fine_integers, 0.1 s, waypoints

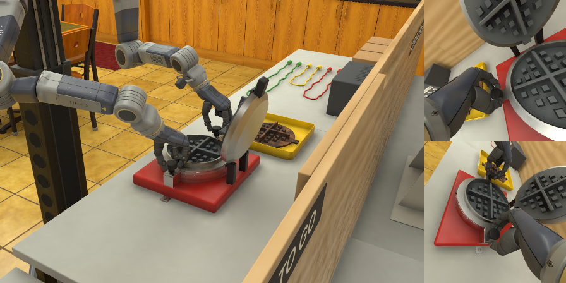R 498 -129 898, -1 -1 -100, 42 91 -1, 23, tips 14 30 123, 24 68 125, 6 68 124, -10 40 61, -21 39 55. L 498 128 900, 0 0 -100, -98 -20 0, 23, tips 17 -29 124, 25 -65 125, 6 -67 125, -10 -40 60, -21 -40 54. Base. Camera 1051 -922 1484, -42 78 -47, 87 49 3
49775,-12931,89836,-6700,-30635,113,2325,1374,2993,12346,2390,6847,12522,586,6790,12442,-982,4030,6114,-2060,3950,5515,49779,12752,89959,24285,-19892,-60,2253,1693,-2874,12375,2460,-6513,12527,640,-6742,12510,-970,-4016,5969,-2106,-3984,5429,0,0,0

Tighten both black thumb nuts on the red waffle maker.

49766,-12841,89838,-9893,-29809,14,870,1843,5601,11288,2172,5274,12084,571,5552,12027,-985,4031,5894,-2071,3928,5397,49766,12736,90004,22083,-22373,23,848,1641,-5359,11466,2215,-5068,12092,584,-5297,11892,-977,-4031,5838,-2074,-4004,5349,55,6,1
